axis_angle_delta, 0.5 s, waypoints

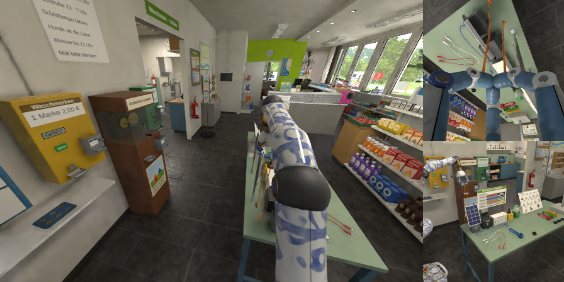R 575 -118 1250, 13 -18 -97, 96 28 7, 0, tips 0 -8 133, 7 4 133, -8 4 133. Base. Camera 32 150 1608, 90 -1 -45, -1 -100 0

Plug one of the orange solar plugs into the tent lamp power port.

position: -9.0 -0.6 2.8; rotation: 0.52 0.51 0.69 11.0; gripper: 0.0; thumb: 0.0 0.8 -0.6; index: -1.0 -0.6 -0.8; middle: 1.1 -0.6 -0.8
base: 0.0 0.0 0.0
